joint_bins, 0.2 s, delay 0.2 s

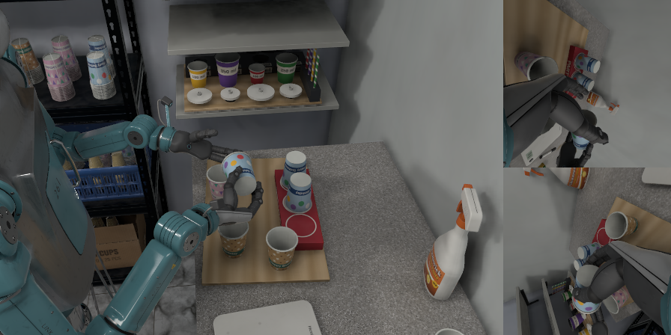R joints 10 17 -25 121 18 -46 145, 497 -52 1134, 56 79 23, 59 -20 -78, 46, tips 15 16 124, 21 76 125, 4 79 125. L joints 3 18 -21 120 26 -32 149, 488 81 1135, 60 -68 42, -58 0 82, 88, tips 15 5 124, 21 -98 125, 4 -98 125. Torso joints 437. Base. Camera 263 -729 1812, 25 70 -67, 94 -33 1

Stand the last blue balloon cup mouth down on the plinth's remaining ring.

144 135 122 120 127 115 116 108 128 127 128 128 128 128 128 128 128 127 131 130 128 132 129 127 234 128 128 128 128 128 128 128 128 128 128 128 128 128
